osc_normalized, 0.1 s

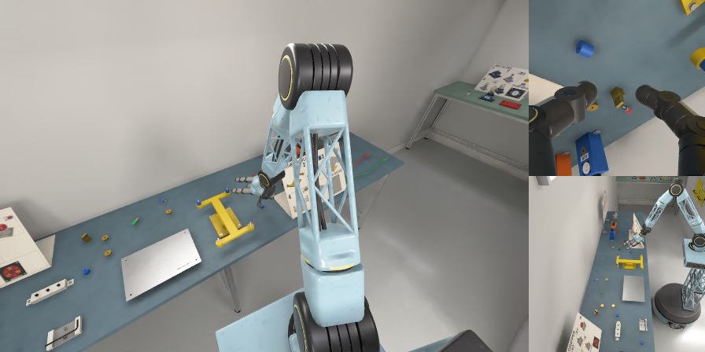R 697 -94 132, 47 4 -88, 53 79 32, 40, tips 0 -33 176, 30 122 159, 0 30 178, -30 125 157. Base. Camera 16 170 928, 68 -30 -67, -40 -92 0

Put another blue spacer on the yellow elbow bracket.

[0.005, -0.019, -0.033, -0.096, -0.042, 0.252, 0.48, 0.000, 0.000, 0.000, 0.000, 0.000, 0.000, 0.000, 0.000, 0.000, 0.000, 0.000, 0.000, 0.000, 0.000, 0.000]
